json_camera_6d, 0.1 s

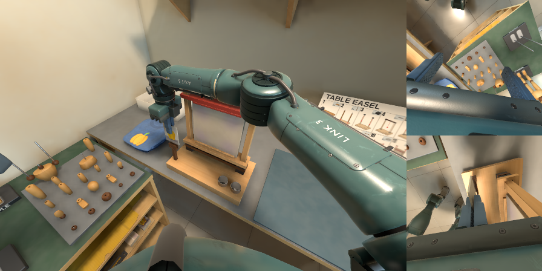R -123 -22 577, 0 75 66, 51 -57 64, 2. L -340 45 202, 0 75 66, -99 11 -13, 110. Base. Camera 567, 0 -75 -66
{"right": {"position": [-0.123, -0.022, 0.577], "rotation": [-0.859, -0.337, 0.386, 0.513, -0.567, 0.645], "gripper": 0.002}, "left": {"position": [-0.340, 0.045, 0.202], "rotation": [0.172, 0.650, -0.741, -0.985, 0.114, -0.129], "gripper": 0.110}, "base": [0.000, 0.000, 0.000]}

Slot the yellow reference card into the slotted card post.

{"right": {"position": [-0.123, -0.021, 0.579], "rotation": [-0.858, -0.338, 0.386, 0.513, -0.568, 0.644], "gripper": 0.004}, "left": {"position": [-0.340, 0.045, 0.202], "rotation": [0.172, 0.650, -0.741, -0.985, 0.114, -0.129], "gripper": 0.110}, "base": [0.000, 0.000, 0.000]}
